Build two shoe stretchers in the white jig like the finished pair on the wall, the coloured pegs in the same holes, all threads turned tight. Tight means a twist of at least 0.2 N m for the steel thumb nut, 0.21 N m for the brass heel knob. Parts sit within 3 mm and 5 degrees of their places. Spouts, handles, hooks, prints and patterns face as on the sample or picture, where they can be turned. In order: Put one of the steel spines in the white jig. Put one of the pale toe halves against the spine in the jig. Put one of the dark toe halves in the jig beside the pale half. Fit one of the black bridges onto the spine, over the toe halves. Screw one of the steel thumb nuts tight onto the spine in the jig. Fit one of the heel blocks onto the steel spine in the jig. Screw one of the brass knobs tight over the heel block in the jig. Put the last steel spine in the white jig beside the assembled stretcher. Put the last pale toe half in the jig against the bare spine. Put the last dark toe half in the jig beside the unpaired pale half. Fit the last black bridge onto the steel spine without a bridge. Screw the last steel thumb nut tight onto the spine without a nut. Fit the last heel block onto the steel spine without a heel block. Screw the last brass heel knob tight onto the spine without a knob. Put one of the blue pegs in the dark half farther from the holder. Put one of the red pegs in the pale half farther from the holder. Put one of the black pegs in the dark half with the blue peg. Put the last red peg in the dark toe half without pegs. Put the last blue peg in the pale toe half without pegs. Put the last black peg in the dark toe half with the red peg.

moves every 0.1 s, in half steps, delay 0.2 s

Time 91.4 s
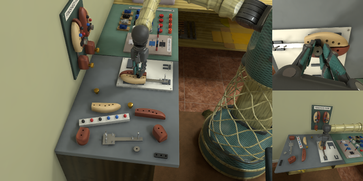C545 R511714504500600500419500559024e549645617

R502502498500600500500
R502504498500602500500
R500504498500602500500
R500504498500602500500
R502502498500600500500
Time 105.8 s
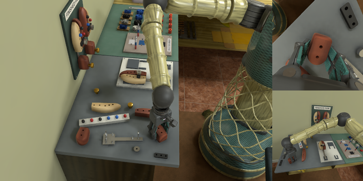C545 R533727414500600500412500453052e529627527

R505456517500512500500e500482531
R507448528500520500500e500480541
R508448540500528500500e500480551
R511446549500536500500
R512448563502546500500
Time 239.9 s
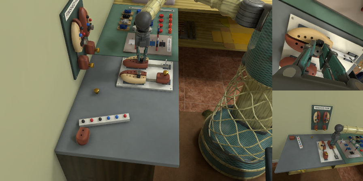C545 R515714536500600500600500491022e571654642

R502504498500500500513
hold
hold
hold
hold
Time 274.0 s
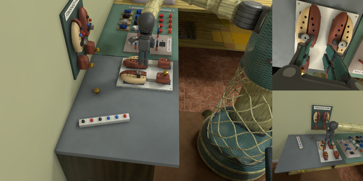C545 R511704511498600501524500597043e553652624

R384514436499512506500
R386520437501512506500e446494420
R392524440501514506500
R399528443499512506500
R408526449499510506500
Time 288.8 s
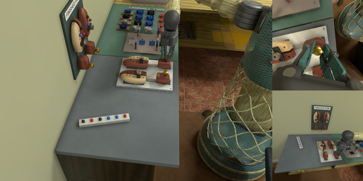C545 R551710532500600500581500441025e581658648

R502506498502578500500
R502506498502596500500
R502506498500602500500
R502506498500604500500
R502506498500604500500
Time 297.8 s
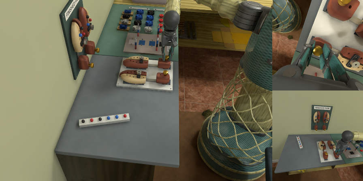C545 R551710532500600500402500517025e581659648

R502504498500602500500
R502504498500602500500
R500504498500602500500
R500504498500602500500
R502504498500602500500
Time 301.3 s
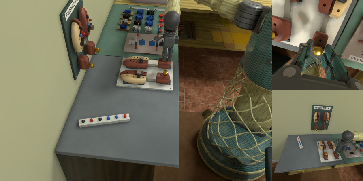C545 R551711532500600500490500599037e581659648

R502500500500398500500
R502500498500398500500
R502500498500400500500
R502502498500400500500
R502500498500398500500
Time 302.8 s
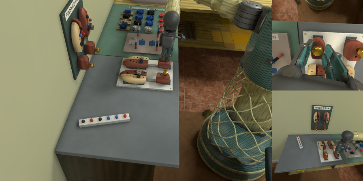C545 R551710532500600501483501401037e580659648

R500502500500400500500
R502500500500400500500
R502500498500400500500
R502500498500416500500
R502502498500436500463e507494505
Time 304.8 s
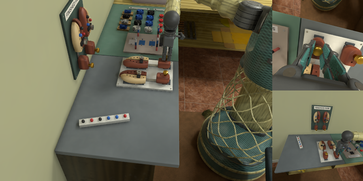C545 R551711532500600500464500407025e581659648

R502504498500602500500
R502504498500602500500
R502504498500602500500
R502504498500602500500
R502504498502602500500
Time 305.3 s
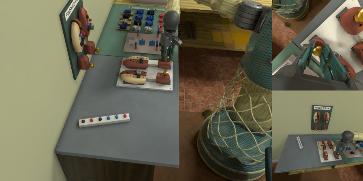C545 R551711532500600500403500475025e581659648

R502504498502602498500
R502504498500602500500
R502504498500602500500
R502504498500604500500
R502504498500602500500
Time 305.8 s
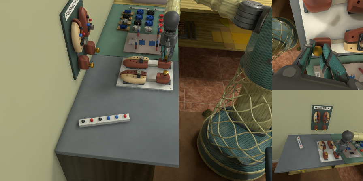C545 R551711532500600500424500565025e581660648

R502504498500602500500
R502504498500602500500e506498501
R502504498500602500500
R502504498500602500500
R502504498500602500500
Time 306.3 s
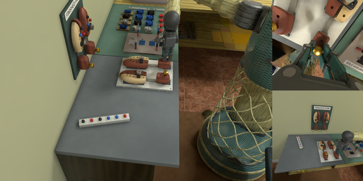C545 R551711532500600500509500600024e581660648

R502504498500602500500
R502504498500602500500
R502504498502602500500
R502504498502596500500
R502504498500578500500
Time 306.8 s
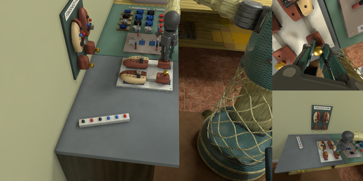C545 R551711532499600500586501550024e581660648

R502504498500556500500
R502504498500528500500
hold
hold
R502504498500502500512
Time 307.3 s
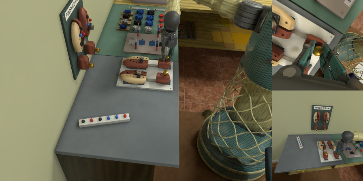C545 R551711532499600500599501510024e581660648

hold
hold
hold
R500500498500492500500
R500500498500468500500
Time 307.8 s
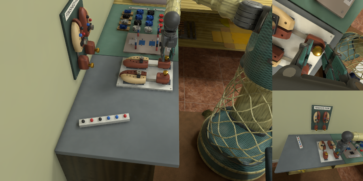C545 R551711532500600500600500509037e581660648

R500500498500440500500
R502500498500418500500
R502502500500406500500
R502502500500400500500
R502500498500400500500
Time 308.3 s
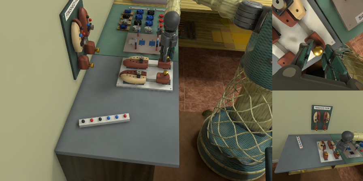C545 R551711532500600500577500563037e581660648

R500500498500400500500
R500500498500398500500
R502500498500398500500
R502502498500400500500
R502502498500400500500
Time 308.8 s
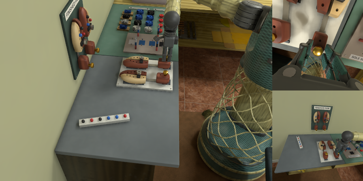C545 R551711532500600500493500600037e581660648

R502500498500400500500
R502500500500398500500
R500500500500400500500
R500500498500400500500
R502502498500398500500
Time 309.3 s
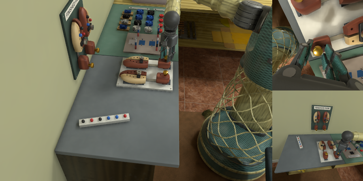C545 R551711532500600500420500560037e581660648

R502502498500398500500
R502500498500400500500
R502500498500400500500
R502500498500400500500
R502500498500398500500e507492507
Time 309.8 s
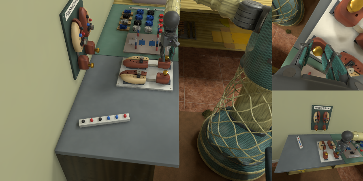C545 R551711532500600500408500461037e581660648

R502500500500398500500
R502500500500400500500
R500500498498400500500
R500502498500398500500
R502502500500398500500
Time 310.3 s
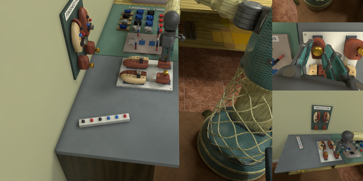C545 R551711532500600500469500405037e581658648

R502502498500400500500
R502500498500400500500
R502500498500400500500
R502500498500412500500
R500500498500432500463
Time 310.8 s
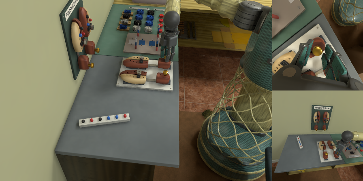C545 R551711532500600500568500426037e581658648

R500500500500458500500
R502502500500482500500
hold
R502502498
R502504498500518500500
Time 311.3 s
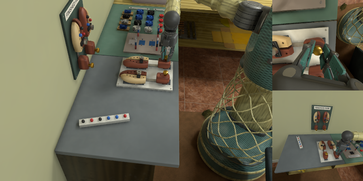C545 R551711532500600500589500454025e581658648

R502506498500544500500
R502506498500570500500
R502506498500590500500
R502506498500600500500
R502506498500602500500
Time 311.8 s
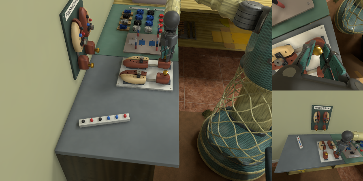C545 R551711532500600500558500419025e581659648

R502506498500602500500
R502506498500604500500
R502506498500602500500
R503506496502602500500
R503506496502602500500
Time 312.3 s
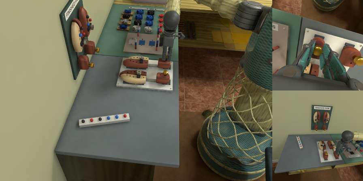C545 R550711533500600500467500405025e581659648

R503506496500602500500
R502506498500604500500
R502506498500604500500
R503506496500602500500
R503506496500602500500e507494505
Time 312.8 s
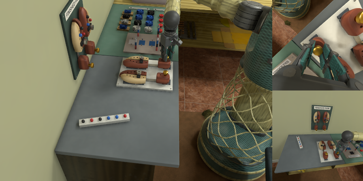C545 R551711533500600500407500463025e581660648

R503506496500602500500
R501506496500602500500
R501506496500602498500
R500506498500604498500
R500506498500604500500
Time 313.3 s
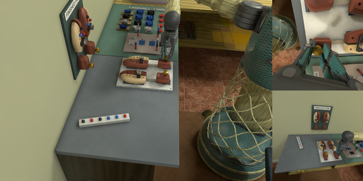C545 R551711532500600500421500561025e581659648

R500506498500602500500
R500506498500602500500
R500506498500602500500
R500506498502604500500
R500506498502604500500
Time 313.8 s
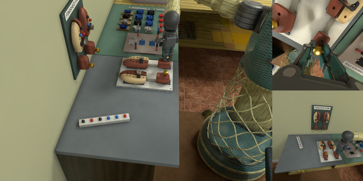C545 R551711532500600499504501600025e581660648

R500506498502602500500
R500506498502602500500
R500506498500604500500
R500506498500600500500
R500506498500582500500
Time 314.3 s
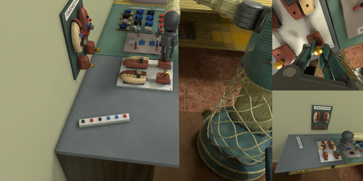C545 R551711532500600500584500554025e581660648

R502506498500562500500
R502506498500536500500
hold
hold
R502506498500500500512
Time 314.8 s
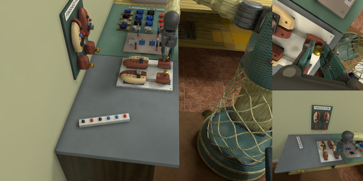C545 R551711532500600500599500510025e581660648

hold
hold
hold
R500500498502496500500
R500500498500476500500
R500500498500450500500
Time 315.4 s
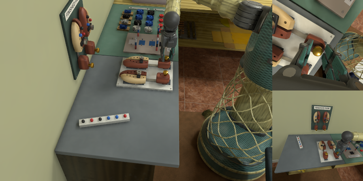C545 R551712532500600500599500510037e581660648

R502500500500424502500
R502500500500406500500
R502502498500398500500
R500502498500398500500
R502500498500398500500
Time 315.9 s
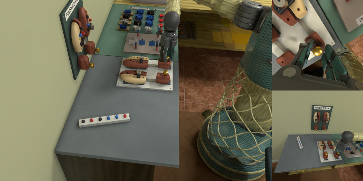C545 R551711532500600500574500567037e581660648

R502500498500398500500
R502500498500400500500
R502500498500398500500
R502502500500398500500
R500502500500398500500
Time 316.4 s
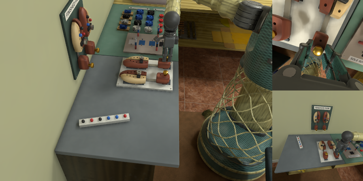C545 R551711532500600500488500599037e581660648

R500500498500398500500
R502500498500398500500
R502500498500398500500
R502500498500400500500
R502500498500400500500
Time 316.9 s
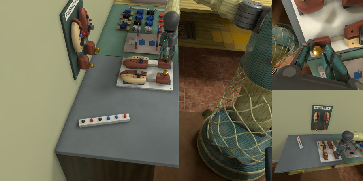C545 R551711532500600500411500546037e581660648

R502502498500398500500
R502502500500398500500
R500500500500398500500
R500500498500398500500
R502500498500404500500e506494503
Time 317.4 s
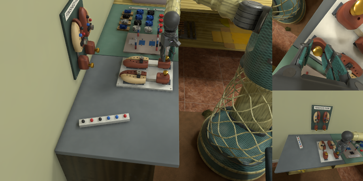C545 R551711532500600500411500454037e581660648

R502500498500424500500
R502500498500448500463
R502502498500474500500
hold
hold
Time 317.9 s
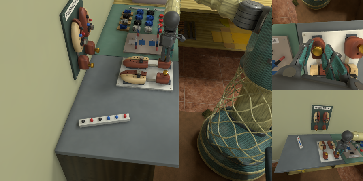C545 R551711532500600500460500409031e581659648

R502502498500508500500
R502504498500532500500
R502506498500558500500
R502506498500582500500
R500506498500596498500
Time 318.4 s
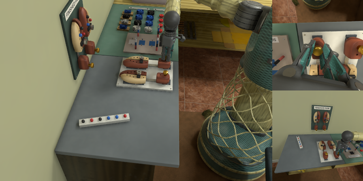C545 R551711532500600500449500414025e581659648

R502506498500602498500
R502506498502604500500
R502506498502604500500
R502506498500604498500
R502506498500604500500
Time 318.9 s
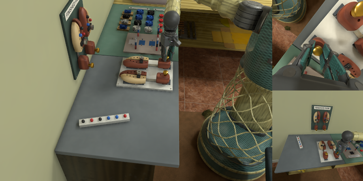C545 R551711532500600500401500487025e581659648

R502506498500604500500
R502506498500604498500
R502506498500604498500
R502506498500606500500
R502506498500604500500
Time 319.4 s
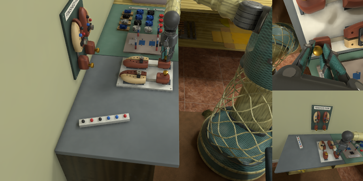C545 R551711532500600500426500567025e581660648

R502506498500600500500
R502506498500586500500
R502506498500574498500
R502506498500566498500
R502504498502564500500
